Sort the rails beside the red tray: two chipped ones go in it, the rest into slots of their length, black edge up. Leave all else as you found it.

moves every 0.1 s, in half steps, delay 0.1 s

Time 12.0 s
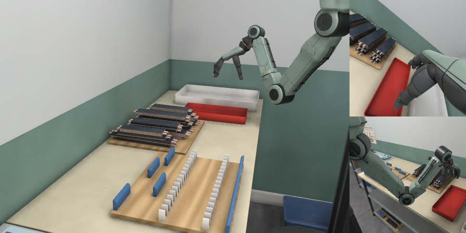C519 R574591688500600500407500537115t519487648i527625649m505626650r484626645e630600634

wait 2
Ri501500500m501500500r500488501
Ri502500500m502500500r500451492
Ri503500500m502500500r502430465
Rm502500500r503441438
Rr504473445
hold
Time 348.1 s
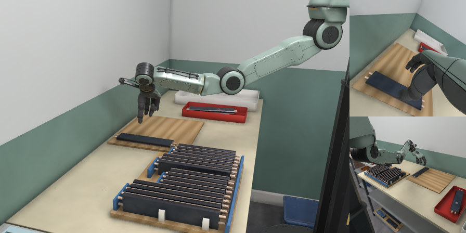C519 R468621599486599508530497595075t520509649i531603650m508603650r487549579e556574574

R500538500e500536500
R500534500e498534500
R500532500e498534500
R500532500e498534500
R500532500e498534500
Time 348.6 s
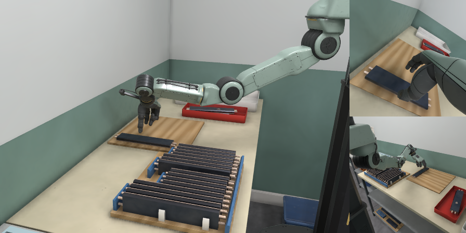C519 R468633599486599508530497595075t520509649i531603650m508603650r487549579e556584574

R500532500e498534500
R500526500e498534500
R500514500e498526500
Re498512500
hold
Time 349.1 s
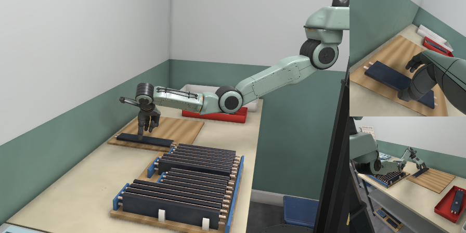C519 R468640598486599508530497595075t520509649i531603650m508603650r487549579e556593574

hold
hold
R505512497t500501500m500499500
R508520494
R503524495t500506500i500497500m500497500r500500499
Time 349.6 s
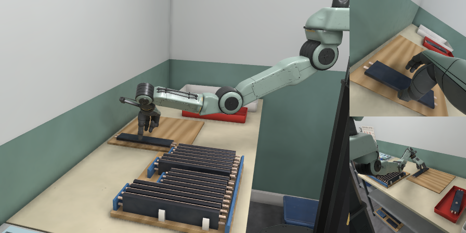C519 R468641598486599508530497595075t520509649i531603650m508603650r487549579e556593574

R500526498t500501500i500499500m500499500r500500501
R500524500t500502500i500499500m500499500
R500518500t500499500i500499500
Rm500499500
hold
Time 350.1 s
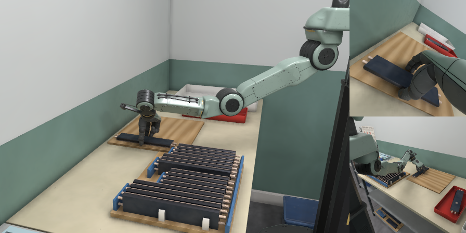C519 R469647598486599508530497595070t519512649i531602650m508601650r487549580e557595573

Ri500499500
hold
Rt500501500i500498500m500498500
R500504500t500505500i500495500m500495500
hold
Ri500495500m500495500
Rt500505500i500495500m500495500
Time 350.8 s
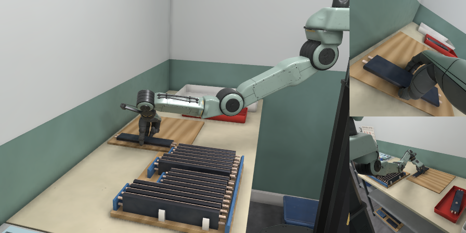C519 R469647598486599507530497595064t520514649i530596650m508598650r487549580e557595574

Ri500495500m500495500
Ri501500500m500495500
Rt499500500i500501500m500495500
Rm500495500
Rm500494500
R500506498t500505500i500498500m500498500r500500499
Rt500512499i500494499m500495498r500500497
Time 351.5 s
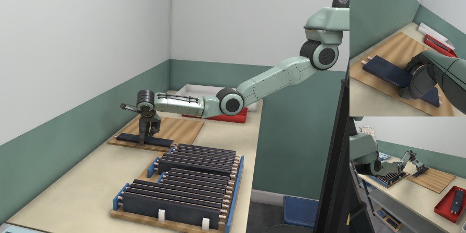C519 R469647598486599508530497595059t520514649i531594650m509592650r487549580e557595574

Rt501519498i499491499m499492498r500500496
R500504500t501519498m499491498
R500496502t501520497i499491499m499490498r500500497e500492500
R500480500r500500497e500476500
R500460500r500500497e498462500
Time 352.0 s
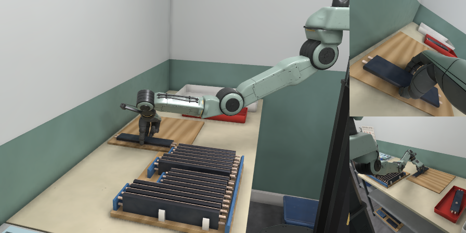C519 R469646597486599507530497595055t520518649i530591650m508591650r487549575e557594573

R502446500r500500497e498456500
R502444500r500501497e500454500
R500448500e498454500
R500456500r500501497e498456500
R500458500e500456500
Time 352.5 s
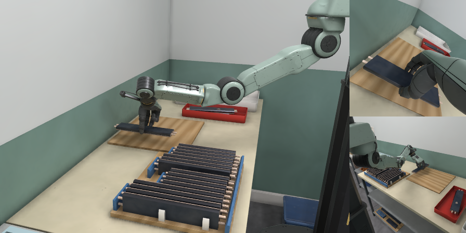C519 R469632597486599508530497595055t520518649i530592650m508591650r487550571e557583573

R502460500r500501497e500456500
R502468500e500458500
R500486500
hold
hold
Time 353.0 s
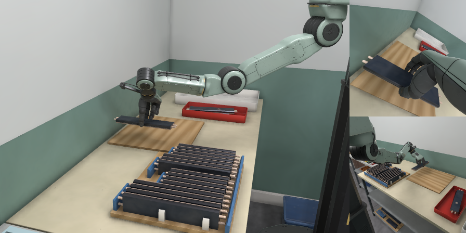C519 R469625598486599508530497595055t520518649i530592650m508591650r487551568e557572573

hold
hold
R508498508500496500500
R519500517500492500500
R531502526500490500500
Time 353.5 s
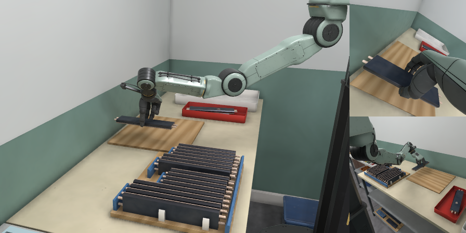C519 R470625599486599507528497596055t520518649i530592650m508591650r487551567e558574574

R537502534500486500500t500519497r500501500
R540504539500484500500
R547504542500482500500
R553502546500478500500
R554502548500478500500
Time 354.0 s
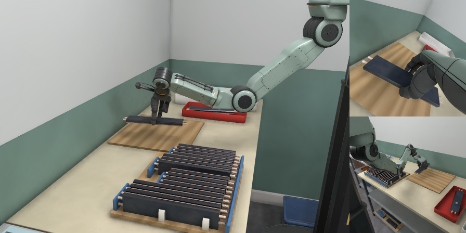C519 R481626609485599505513497599055t519518649i530591650m508592650r487552567e571593579

R559502553500476500500
R565504563502472499500
R574506569502470499500
R581506575500466500500
R587504581500464500500
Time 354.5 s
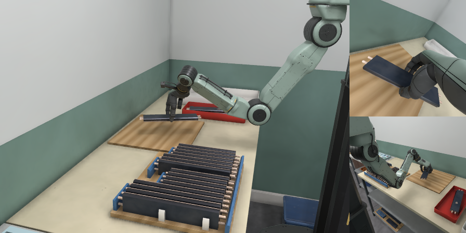C519 R499628625485599501485497599055t519518649i530591650m508592650r487552567e591610588

R591504584500464500500
R589504581500464500500
R584504576500464500500
R581502573502466500500
R577502572502468500500
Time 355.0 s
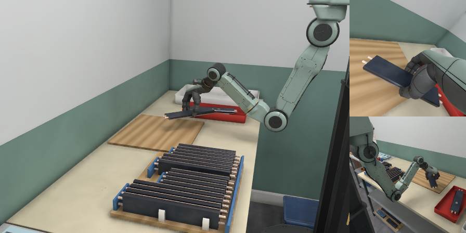C519 R524629647485599495452497588055t519518649i530591650m508592650r487552567e616620597

R576502570500470500500
R574502569500470498500
R572502569502470499500
R574502569500470498500
R576502570500470500500
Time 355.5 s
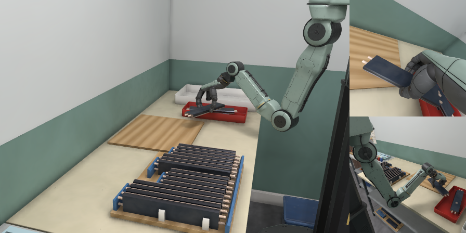C519 R543630665487599491430497571055t519518649i530591650m508592650r487552567e627622602

R578500570500468500500
R582502576500466498500
R584504578500464498500
R577508572500468500500
R567510564500472500500
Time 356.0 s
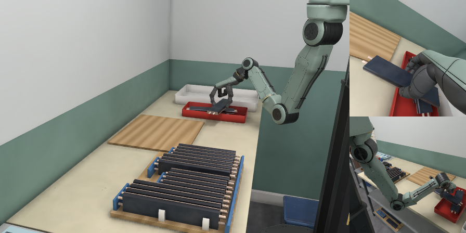C519 R568631687490599487409497542055t519518649i530591650m508592650r487552567e632619616

R549514545500480498500
R532518528500486498500
R515524514
R505524505
R500516500
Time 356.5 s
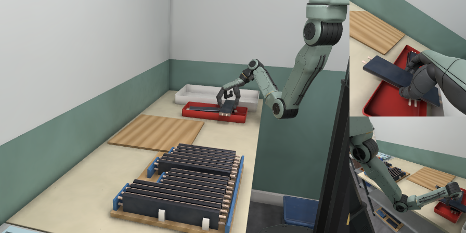C519 R578636696493599486404497529055t519518649i530591650m508592650r487552567e634616625

R500508500
R500504498
hold
R500500500500498500500
hold
